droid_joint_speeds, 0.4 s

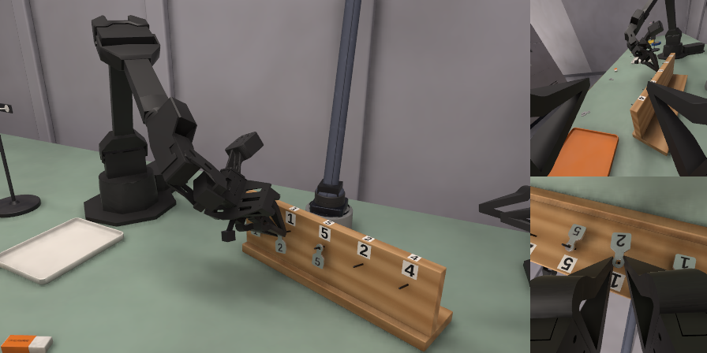R joints 50 21 100 55 67 -142, 219 -37 98, -54 53 -65, -38 -84 -38, 12. L joints 3 -19 151 98 74 31, 290 264 212, 24 -97 -9, -94 -21 -29, 66. Camera 810 168 438, -87 -34 -36, -36 93 0

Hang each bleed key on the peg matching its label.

[-0.06, 0.01, -0.03, -0.02, 0.05, -0.01, 0.89, 0.00, 0.00, 0.00, 0.00, 0.00, 0.00, 0.00]
